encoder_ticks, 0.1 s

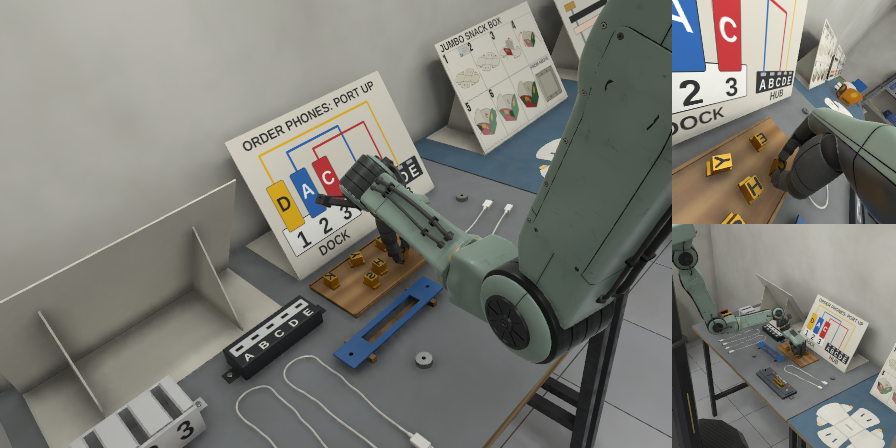R joints 32 11 84 -34 -74 62, 487 -368 35, 0 -3 -100, 1 -100 3, 6, tips 19 37 148, 21 73 150, 8 52 84, -13 49 74. Torso joints 752. Base. Camera 115 357 660, 48 -68 -56, -86 -49 -14
2407,2168,3000,1665,1205,2748,6,19,37,148,21,73,150,8,52,84,-13,49,74,752,0,0,2048

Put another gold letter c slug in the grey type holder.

2407,2168,3000,1665,1204,2748,0,20,47,146,23,64,147,8,52,80,-13,49,71,752,0,0,2048
